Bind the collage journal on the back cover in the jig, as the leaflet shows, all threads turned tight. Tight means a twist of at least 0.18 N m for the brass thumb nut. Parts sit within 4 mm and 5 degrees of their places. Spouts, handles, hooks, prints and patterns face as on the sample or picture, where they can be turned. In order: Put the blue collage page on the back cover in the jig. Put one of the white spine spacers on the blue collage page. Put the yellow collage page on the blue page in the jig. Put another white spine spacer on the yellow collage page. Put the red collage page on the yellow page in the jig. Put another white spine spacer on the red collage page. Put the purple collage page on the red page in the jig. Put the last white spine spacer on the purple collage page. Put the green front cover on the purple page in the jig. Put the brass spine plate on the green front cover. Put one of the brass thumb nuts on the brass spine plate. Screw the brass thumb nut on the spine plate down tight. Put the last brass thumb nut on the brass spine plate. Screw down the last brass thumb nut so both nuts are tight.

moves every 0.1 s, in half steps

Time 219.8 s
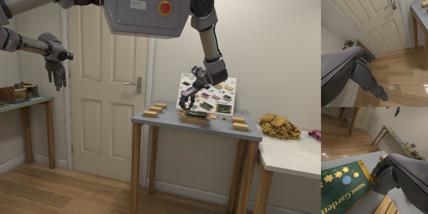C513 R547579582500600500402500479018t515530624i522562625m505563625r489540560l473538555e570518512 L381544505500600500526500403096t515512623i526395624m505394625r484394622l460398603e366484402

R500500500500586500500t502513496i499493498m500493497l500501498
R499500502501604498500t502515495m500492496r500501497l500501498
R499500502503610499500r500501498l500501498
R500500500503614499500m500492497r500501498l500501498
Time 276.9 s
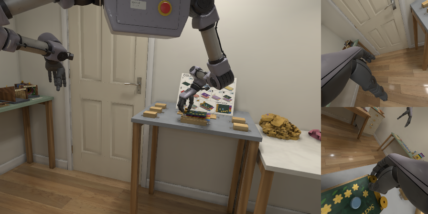C513 R543579567500600501410500457021t515530625i522565625m505566625r489540566l473537559e573520501 L381544505500600500526500403096t515512623i526395624m505394625r484394622l460398603e366484402

Rt500500499i500501500m500498500
R500500500t500507498i500498499m500498499r500500499
Rt501514496i500495499m500496498r500500497l500500498
hold
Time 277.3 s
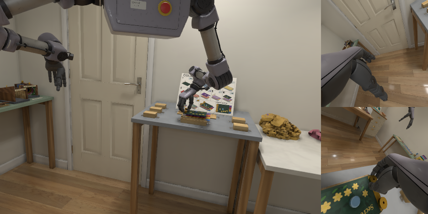C513 R543579567500600500410500456018t515531624i522565625m505565625r489540564l473537558e571520502 L381544505500600500526500403096t515512623i526395624m505394625r484394622l460398603e366484402

Rt501512497r500500497l500500497
Ri500495498m500495498r500500497
R500500500500504500500t501517494i499491497m500492497l500500498
R500500500500508500500t501520493i499490497m500490497r500500497l500500498
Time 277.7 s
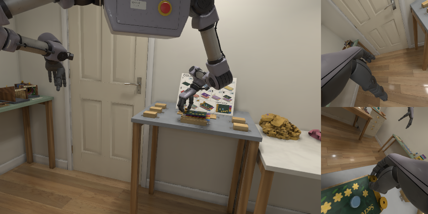C513 R543579567500600500409500458017t515532624i522564625m505565625r489540561l473537556e571520502 L381544505500600500526500403096t515512623i526395624m505394625r484394622l460398603e366484402

R500500500500516500500t502521492i499490497m500490496r500501497l500500498
R500500500500524500500t502522492i499489497m500489496l500501498
R500500500500538500500r500501497l500501498
R498500499500552500500r500501498l500501498
